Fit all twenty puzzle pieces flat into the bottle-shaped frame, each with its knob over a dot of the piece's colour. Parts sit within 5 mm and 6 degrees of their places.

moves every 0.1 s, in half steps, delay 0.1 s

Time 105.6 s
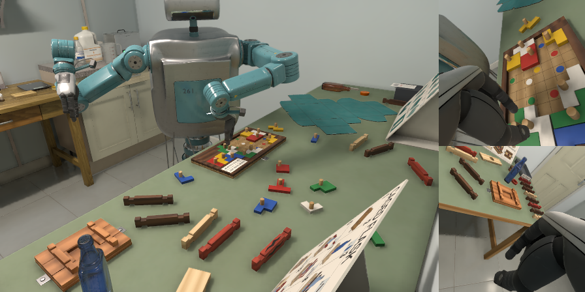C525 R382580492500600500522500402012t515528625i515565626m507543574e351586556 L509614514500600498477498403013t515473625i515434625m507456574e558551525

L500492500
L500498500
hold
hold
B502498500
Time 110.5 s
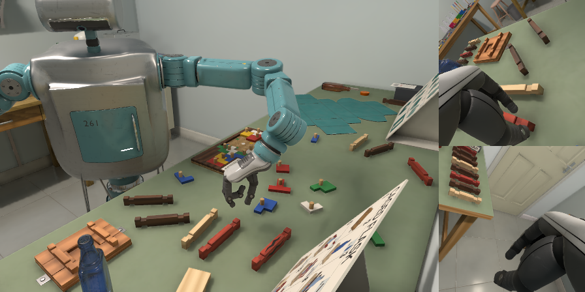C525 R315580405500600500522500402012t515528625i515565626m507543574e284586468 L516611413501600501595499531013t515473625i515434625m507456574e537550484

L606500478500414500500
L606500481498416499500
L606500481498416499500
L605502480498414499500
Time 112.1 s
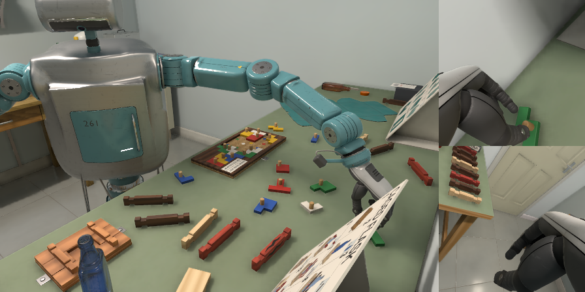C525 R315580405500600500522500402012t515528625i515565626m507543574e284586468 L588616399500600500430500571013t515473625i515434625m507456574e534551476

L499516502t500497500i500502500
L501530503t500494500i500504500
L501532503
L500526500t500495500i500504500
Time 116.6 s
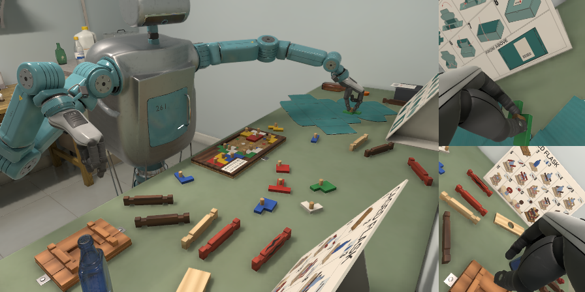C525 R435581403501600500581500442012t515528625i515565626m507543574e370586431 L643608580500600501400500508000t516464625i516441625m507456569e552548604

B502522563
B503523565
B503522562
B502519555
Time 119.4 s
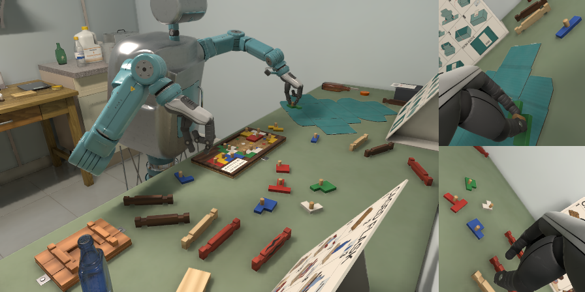C525 R489580427500600500595500470012t515528625i515565626m507543574e418586433 L583609601500600501413500549000t516464625i516441625m507456569e520546672

L427500414499532502500e529486477
L428502415499532502500
L430500416500532500500
L427498414497532501500
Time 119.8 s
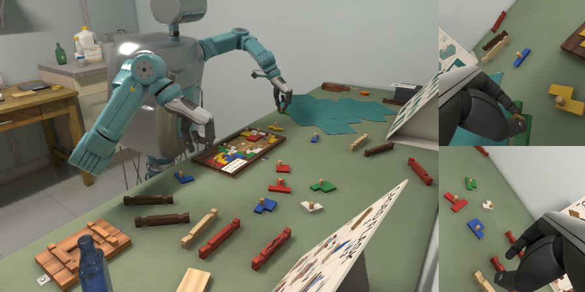C525 R489581427500600500595500470012t515528625i515565626m507543574e419587432 L567609583500600501426499568000t516464625i516441625m507456569e526543667

L427500414499530502500
L427502414499530502500
L427502414500532500500e550488427
L428500415498532499500e547486423
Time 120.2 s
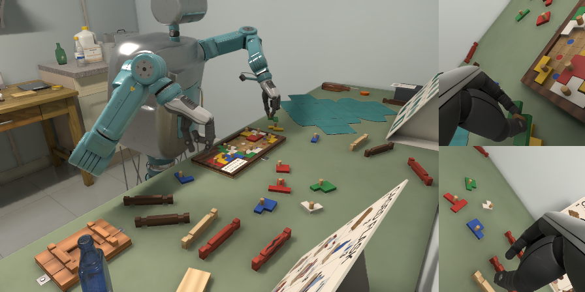C525 R489580427500600500595500469012t515528625i515565626m507543574e419586432 L551609565500600501444499583000t516464625i516441625m507456569e536541656

L428500415497532501500
L428502415499532502500
L428500415500532500500
L428500415500532500500e528496395
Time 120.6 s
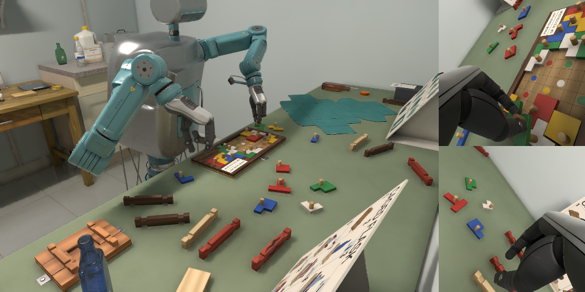C525 R489581427500600500595500470012t515528625i515565626m507543574e418586433 L534609544500600500468500595000t516464625i516441625m507456569e547539632

L429504417499530502500e520498394
L434508420497528501500e512504399
L444512435497524501500
L459514454500518500500
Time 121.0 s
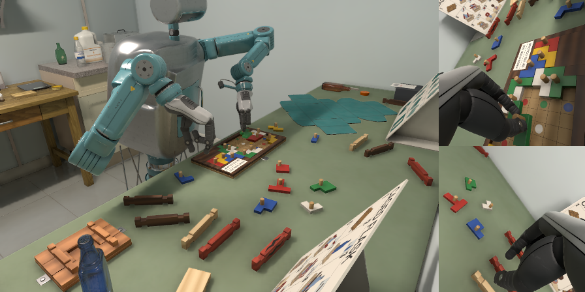C525 R489580427500600500595500469012t515528625i515565626m507543574e418586433 L521610529500600500486500599000t516464625i516441625m507456569e550539615

L480510478
L495504493
L500500500497500501500
hold
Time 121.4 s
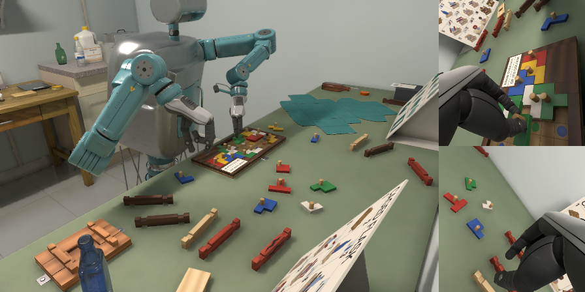C525 R489580427500600500595500470012t515528625i515565626m507543574e418586433 L515612523500600501494499600000t516464625i516441625m507456569e550541606

hold
hold
L500506500
L501510498500502500500
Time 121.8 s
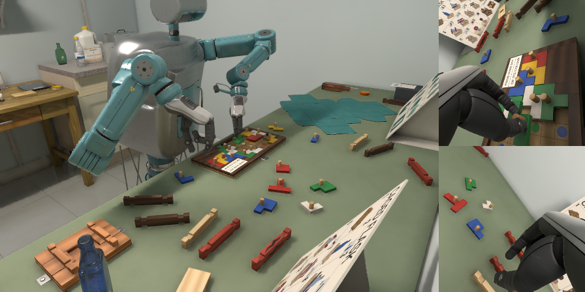C525 R489580427500600500595500470012t515528625i515565626m507543574e418586433 L515612523500600500494500600000t516464625i516441625m507456569e550541607

L501512498
L501512498
L500512500501502498500
L502512501
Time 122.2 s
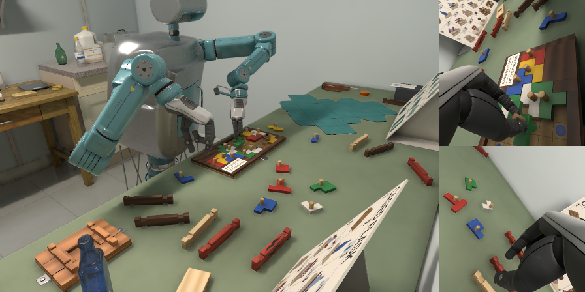C525 R489580427500600500595500470012t515528625i515565626m507543574e418586433 L516614522500600500495500600000t516464625i516441625m507456569e551543607

L500512500
L500510500
L501510498
L501512498
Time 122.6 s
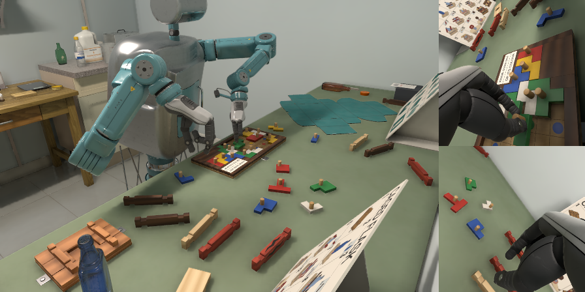C525 R489580427500600500595500470012t515528625i515565626m507543574e418586433 L516617522500600500496500600000t516464625i516441625m507456569e551545606

L500512500
L497512501
L498510499
L498506499
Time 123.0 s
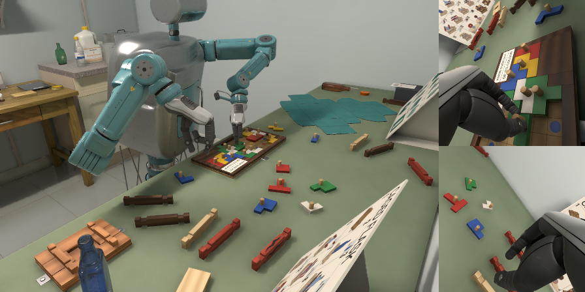C525 R489580427500600500595500470012t515528625i515565626m507543574e418586433 L515619522500600500496500600000t516464625i516441625m507456569e551547606

hold
L500502500
hold
hold
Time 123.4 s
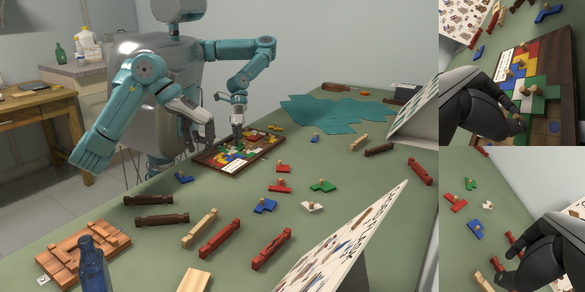C525 R489580427500600500595500470012t515528625i515565626m507543574e418586433 L515620522500600500496500600000t516464625i516441625m507456569e551548606

hold
Lt500497499i500502499
Lt500499500i500501500
Lt500501500i500499500
Lt500502500i500498500
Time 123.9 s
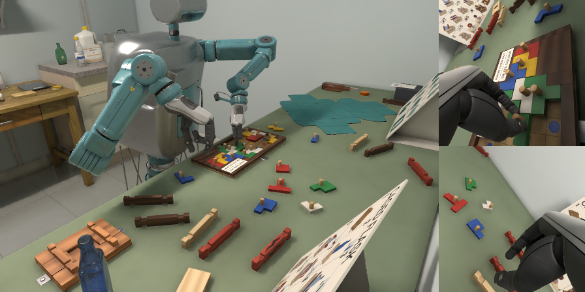C525 R489580427500600500595500470012t515528625i515565626m507543574e418586433 L515620522500600500496500600002t515464625i516440626m507456569e551548606

Lt500503500i500498500
Lt500503500i500497500
Lt500507500i499495500m500500502
Li499496500
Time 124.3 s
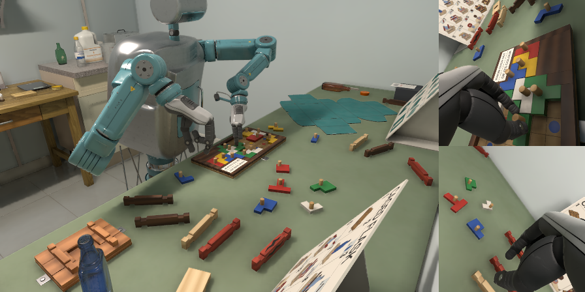C525 R489580427500600500595500470012t515528625i515565626m507543574e418586433 L516620522500600500496500600006t515467625i516438625m507456569e551548606

hold
Lm500500502
Lm499501503
Lm499500502
R512506507500506500500e490492497 L499488502m500500502
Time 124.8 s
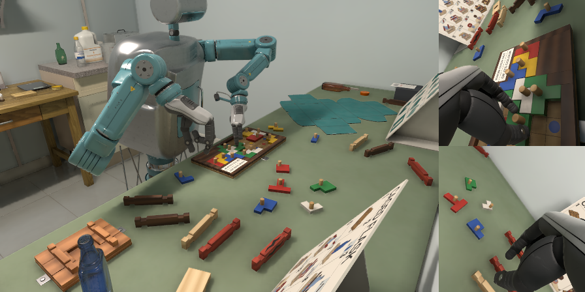C525 R489580427500600500595500470012t515528625i515565626m507543574e418586433 L516620522500600500496500600012t515473625i515434626m506456573e551548606

R534520517500518500500e485472490 L499466502m500500501
R553532527500528500500 L512454507500496500500
R568540535500536500500e520452472 L535462519500490500500
R573540538500536500500e534430464 L552472531500486500500
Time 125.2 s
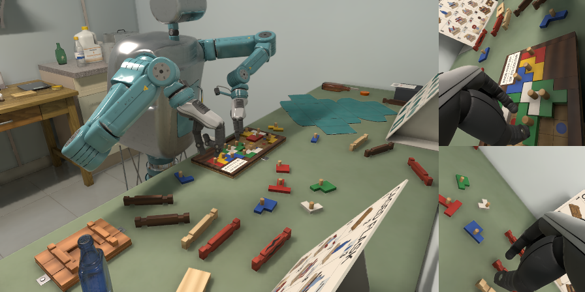C525 R497585431500600500590500456012t515528625i515565626m507543574e417581430 L517613523501600500494500600012t515473625i515434626m506456574e551543607

R560532531499530497500e530422466 L548480533499486502500
R545526522499524497500e536444476 L538486530500488500500
R536524518501522498500e551494490 L536488527500488500500
R537522516501522498500 L537488527500488500500
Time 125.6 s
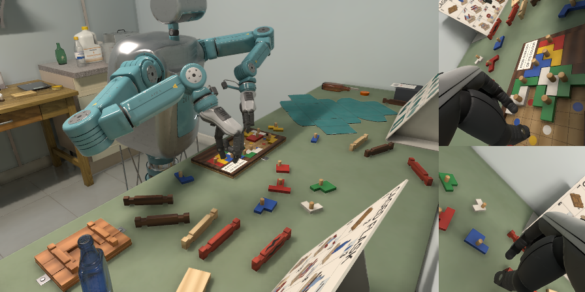C525 R508592437500600500578500438012t515528625i515565626m507543574e424567424 L527609530500600500484500599012t515473625i515434626m506456574e550539618

R545526522501524498500 L542486535500486500500e489482544
R564536533500534500500e614566524 L558480552500480500500
R582548541500542500500e633550532 L571476571500476500500
R590552548500544500500e631526536 L572476581500474500500
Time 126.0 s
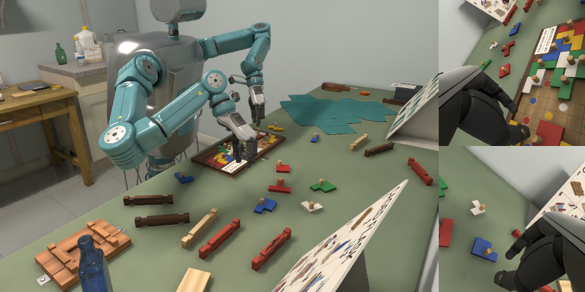C525 R520599442500600501563501422012t515528625i515565626m507543574e442578426 L537606539500600499472501596012t515473625i515434626m506456574e547536628

R588552548500544500500e622490531 L567476585502472501500
R585552545500546500500e613468531 L561474588502472501500
R579552539498544499500e604468539 L558474594501472498500
R564544533498534499500e580482542 L552474600501470498500
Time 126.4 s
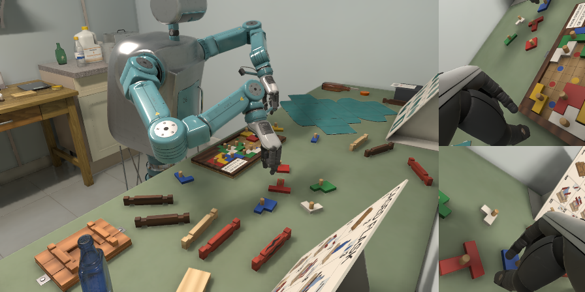C525 R539610452500600501533501406012t515528625i515565626m507543574e469578433 L552600558500600500453500588012t515473625i515434626m506456574e539534648

R544534524500524500500e554492534 L544474602502470501500
R521518512500512500500 L536472604502470501500
L531474606500470500500
L522474608500470500500
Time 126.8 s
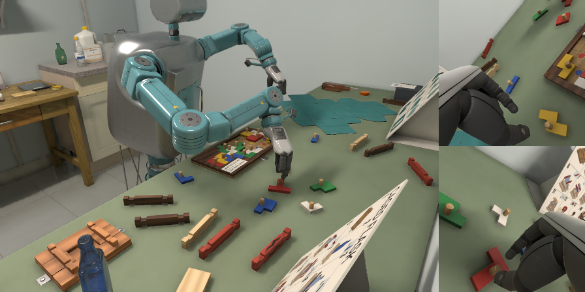C525 R547616456499600500519500402012t515528625i515565626m507543574e482575440 L561595580500600500435500576012t515473625i515434626m506456574e526538666

L517472610503470499500
L510474611503470499500
L503474611502470501500
L495474612502470501500
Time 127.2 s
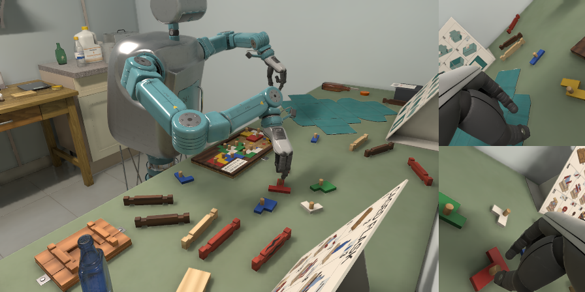C525 R547616456500600500519500402012t515528625i515565626m507543574e482575440 L564589603500600499420500560012t515473625i515434626m506456574e508547679

L487474610502470501500e424558522
L480474606503470499500
L477474599501472498500
L476480580502476501500
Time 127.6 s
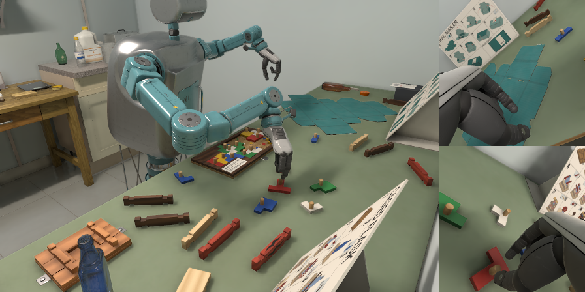C525 R547616456500600500519500402012t515528625i515565626m507543574e482575440 L560584626500600499409501541012t515473625i515434626m506456574e492559684

L480484557502482501500
L491492529502490501500
hold
L502500501
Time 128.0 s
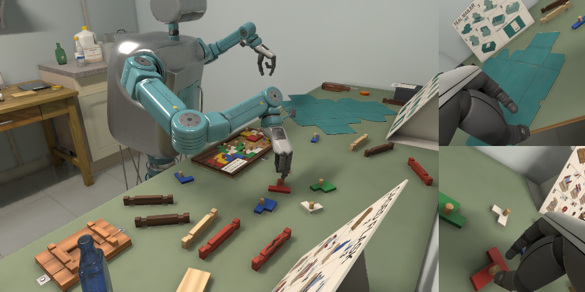C525 R547616456500600500519500402012t515528625i515565626m507543574e482575440 L557581636500600499405500531012t515473625i515434626m506456574e483565684

hold
R502504501t500505500i500495500
R503516499t500507500i500494500e501496498
R501526498501502498500i500493500e500492496
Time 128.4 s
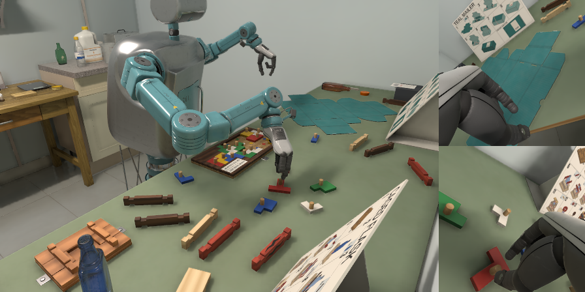C525 R547617456500600500519500402009t515530625i515563626m507543574e482575440 L557581636500600500405500531012t515473625i515434626m506456574e483565685

R501528498t500506500i501493500e497498496
R500522500t500506500i501493500
R500512500t500501499
R500506500t501505498i501494498m500500499
